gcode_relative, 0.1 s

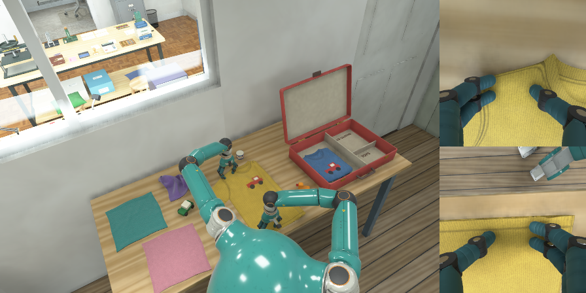R 318 131 18, 1 0 -100, -87 49 -1, 43, tips 0 -31 145, 12 29 146, -12 29 146. L 526 502 17, 0 0 -100, 88 -48 0, 43, tips 0 31 145, 12 -30 146, -12 -30 146. Base. Camera -453 -215 1334, 59 45 -67, 54 -83 -9

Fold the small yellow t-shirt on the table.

T1 G91 G1 X0.0 Y0.0 Z0.0 A0.0 B0.0 C0.0 S44.5
T1 M100 (index) 0.0 1.4 0.9
T1 M100 (middle) 0.0 1.6 1.0
T2 G91 G1 X0.0 Y0.0 Z0.0 A0.0 B0.0 C0.0 S44.4
T2 M100 (thumb) 0.0 1.1 0.6
